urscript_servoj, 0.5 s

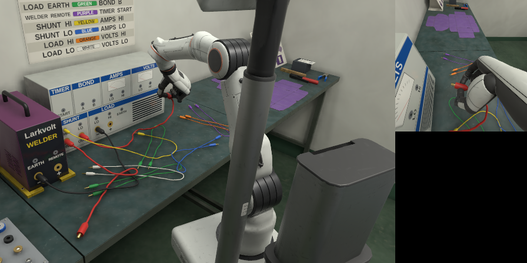R joints -4 23 85 -52 69 102, 756 -47 149, 42 18 -89, -5 -97 -22, 3, tips 24 49 154, 26 82 156, 9 64 89, -14 61 80, -31 59 72. Torso joints 410. Base. Camera -440 486 717, 75 -44 -49, -47 -88 8
servoj([-0.0677, 0.3967, 1.4833, -0.9032, 1.2022, 1.7829])
rq_move(249)
set_thumb([0.024, 0.049, 0.154])
set_index([0.026, 0.082, 0.156])
set_middle([0.009, 0.064, 0.089])
set_ring([-0.014, 0.061, 0.080])
set_little([-0.031, 0.059, 0.072])
set_torso([0.410])
set_base([0.000, 0.000, 0.0000])

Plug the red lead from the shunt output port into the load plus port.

servoj([-0.1276, 0.2917, 1.6635, -0.5685, 0.8464, 1.4445])
rq_move(255)
set_thumb([0.028, 0.073, 0.142])
set_index([0.030, 0.059, 0.142])
set_little([-0.030, 0.059, 0.072])
